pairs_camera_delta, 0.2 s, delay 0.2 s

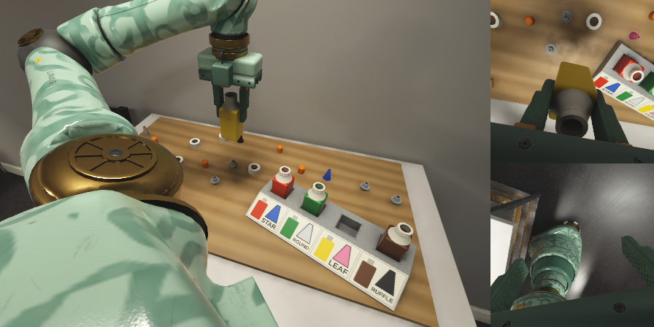R 404 330 -23, 0 74 67, 24 65 -72, 110. L -29 -107 497, -1 74 68, 94 24 -25, 41. Base. Head 63 42. Camera 497, 0 -74 -67

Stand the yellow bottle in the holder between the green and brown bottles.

R: position x=+0 y=+0 z=+0 rotation rx=+0.1 ry=+0.0 rz=+0.1 | L: position x=+65 y=+20 z=-30 rotation rx=-0.4 ry=+2.7 rz=+1.7 grip=-4 | base forward=+0 left=+0 turn_left=+0.0
